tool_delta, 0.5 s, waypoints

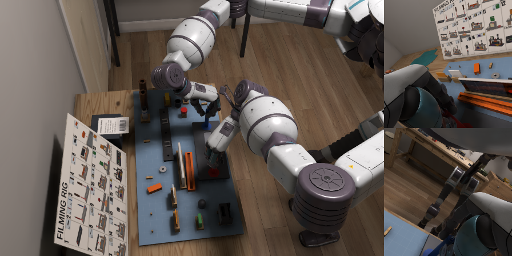R 66 1055 883, 9 100 1, 99 -9 8, 4, tips 22 46 153, 35 74 155, 8 66 154. L 96 1054 680, -6 100 -7, 60 9 80, 7, tips 21 -44 154, 34 -69 155, 9 -73 155. Base. Camera 1167, 1 79 61, 100 -1 0

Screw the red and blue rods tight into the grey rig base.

R502499500500500499496t503527489i496483494m499490494 L501500499501499499493t503478492i497510495m499511494 B500500500
